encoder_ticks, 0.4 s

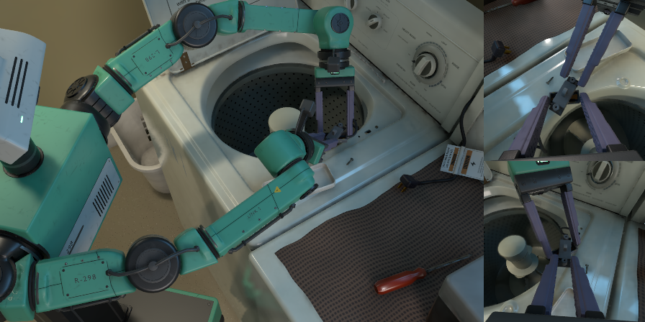R joints 77 -21 -61 33 -106 50 -25, 520 314 58, 28 71 -65, 93 -37 0, 20. L joints -62 127 20 46 -7 83 -110, 531 357 43, 14 -59 -80, -97 -23 0, 51. Torso joints 705. Camera 614 -422 979, -22 56 -80, 96 25 -9
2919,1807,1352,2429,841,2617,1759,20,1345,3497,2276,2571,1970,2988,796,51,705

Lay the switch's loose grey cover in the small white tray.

2922,1792,1356,2403,844,2611,1746,20,1345,3497,2276,2571,1970,2988,796,46,705
